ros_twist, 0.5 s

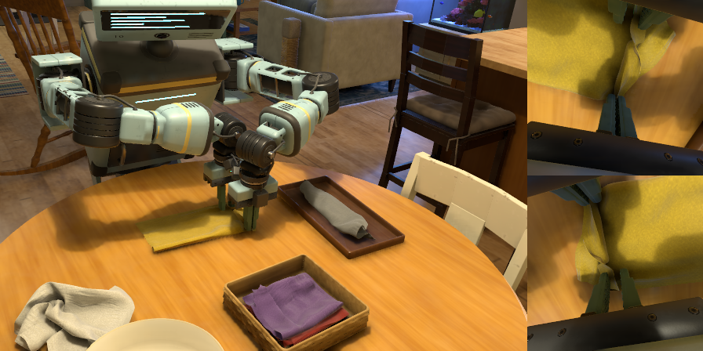R 421 64 20, 0 0 -100, 4 -100 0, 17. L 529 73 18, -5 -1 -100, -3 100 0, 3. Base. Camera 1450 -469 717, -75 47 -47, 51 86 5

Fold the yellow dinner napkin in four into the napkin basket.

right_twist: {linear: {x: 0.000, y: 0.000, z: 0.013}, angular: {x: 0.00, y: 0.00, z: 0.00}}
right_gripper: {position: 0.034}
left_twist: {linear: {x: 0.000, y: 0.000, z: 0.000}, angular: {x: 0.00, y: 0.00, z: 0.00}}
left_gripper: {position: 0.003}
cmd_vel: {linear: {x: 0.000, y: 0.000}, angular: {z: 0.000}}
